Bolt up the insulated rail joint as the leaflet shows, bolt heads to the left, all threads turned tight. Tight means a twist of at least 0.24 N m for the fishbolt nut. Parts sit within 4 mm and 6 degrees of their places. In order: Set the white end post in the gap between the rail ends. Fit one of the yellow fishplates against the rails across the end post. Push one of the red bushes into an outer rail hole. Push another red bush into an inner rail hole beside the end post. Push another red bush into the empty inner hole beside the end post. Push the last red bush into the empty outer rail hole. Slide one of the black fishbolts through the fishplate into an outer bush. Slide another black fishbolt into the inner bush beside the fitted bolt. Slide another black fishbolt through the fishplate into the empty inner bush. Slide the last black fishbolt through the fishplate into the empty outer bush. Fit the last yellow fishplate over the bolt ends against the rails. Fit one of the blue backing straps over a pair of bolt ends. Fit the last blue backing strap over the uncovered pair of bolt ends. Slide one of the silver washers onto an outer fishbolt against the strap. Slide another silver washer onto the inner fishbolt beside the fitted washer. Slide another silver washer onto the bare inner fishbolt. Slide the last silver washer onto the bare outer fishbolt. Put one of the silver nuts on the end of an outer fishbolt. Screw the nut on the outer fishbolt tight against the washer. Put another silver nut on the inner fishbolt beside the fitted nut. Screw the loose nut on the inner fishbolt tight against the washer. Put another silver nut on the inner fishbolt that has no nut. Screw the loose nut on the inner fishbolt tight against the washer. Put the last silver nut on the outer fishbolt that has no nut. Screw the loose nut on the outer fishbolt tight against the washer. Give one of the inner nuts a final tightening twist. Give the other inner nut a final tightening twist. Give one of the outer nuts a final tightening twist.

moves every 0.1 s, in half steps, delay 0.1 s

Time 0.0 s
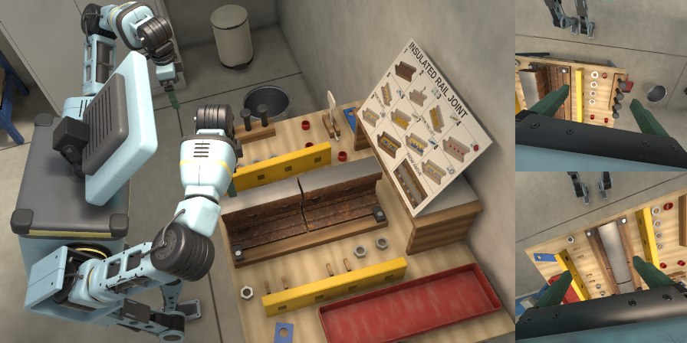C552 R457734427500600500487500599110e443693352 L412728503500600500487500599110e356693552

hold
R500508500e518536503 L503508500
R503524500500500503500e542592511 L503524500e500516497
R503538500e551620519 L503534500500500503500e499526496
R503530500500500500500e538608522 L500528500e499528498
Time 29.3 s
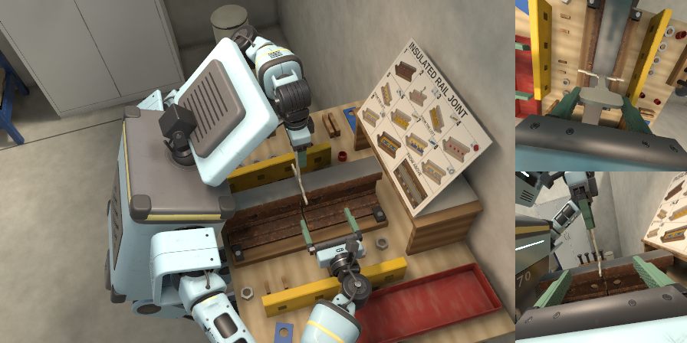C552 R516759408476500597597500524110e480751297 L500744449501600501477499597072e470703519

hold
L500524500
L500550500
L501572502
L501584502500500500504e512534511
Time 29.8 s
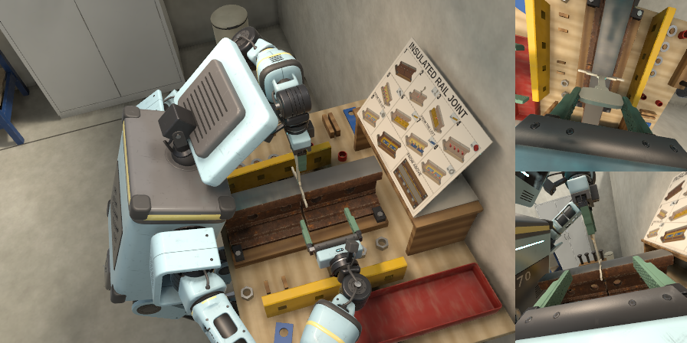C552 R516759408476500597597500524110e480751297 L500749449501600501477499597072e471706520

L501592502e514536507
L500592500502498499507e514538507
L500586500e515542502
L500578500500500500500e512540505
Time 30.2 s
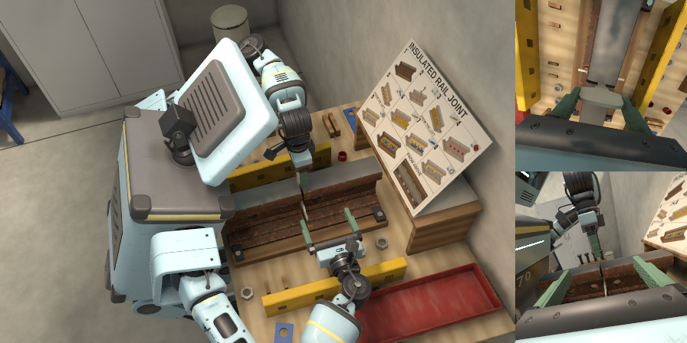C552 R516759408476500597597500524110e480750297 L500768449501600501476499597072e474714522

L501558502e508528503
L501538502e506518500
L503528500e504512499
L501530502
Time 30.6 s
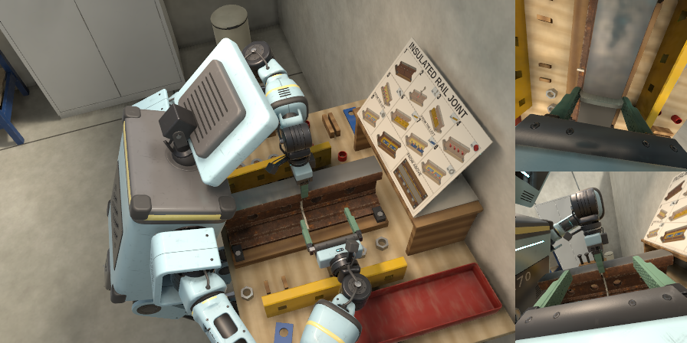C552 R516759408476500597597500524110e480751297 L500781449501600501477500597072e476720523

L500520503
L500510503
L500506503501500502505
hold
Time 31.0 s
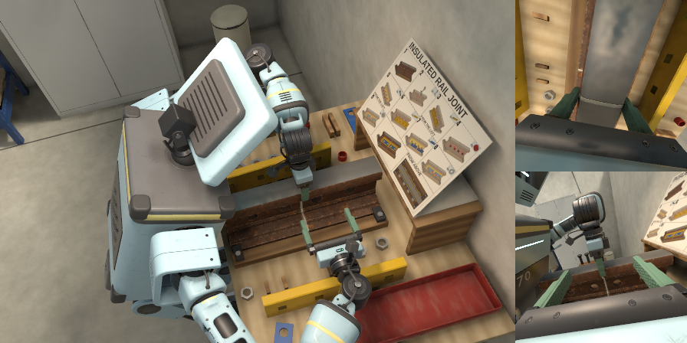C552 R516759408476500597597500524110e480750297 L500785449501600501477499597073e477722522

hold
hold
L500500500
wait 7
L500500500500500500519
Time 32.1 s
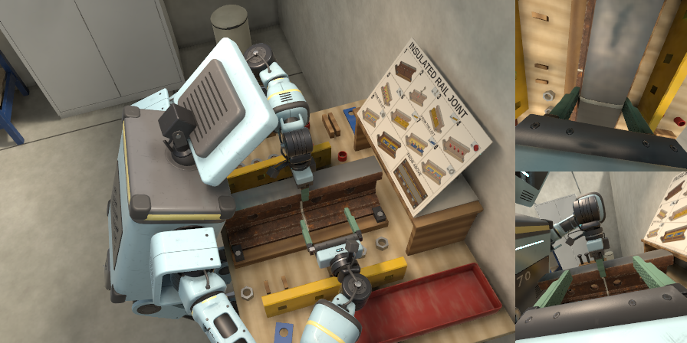C552 R516759408475500597597500525110e480750297 L500785449501600501477499597073e477722522

hold
hold
hold
L500494500
L500472500
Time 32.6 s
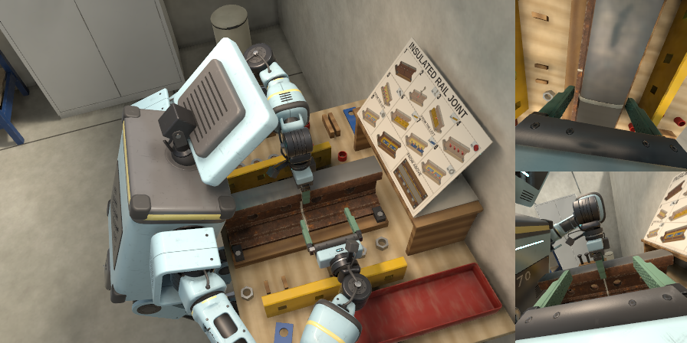C552 R516759408476500597597500524110e480750297 L500785449501600501477499597092e477722522

L497452505500498500484
L487450522
L476460537500498500470
L465474552
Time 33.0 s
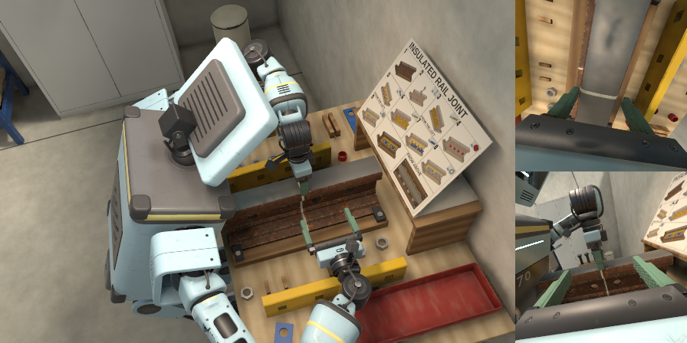C552 R516759408476500597597500524110e480750297 L499777451501600501476499597076e475718524

L457488564500496500500e459494562
L450506576498496501500e447500576
L446526584498496501500
L449546579500496500500
